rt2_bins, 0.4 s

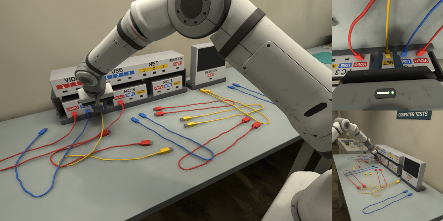R 795 175 52, 52 -15 -84, 27 96 -1, 29. Camera 141 381 412, 65 -55 -53, -67 -74 -5

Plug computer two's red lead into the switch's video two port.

0 110 133 147 129 129 134 188
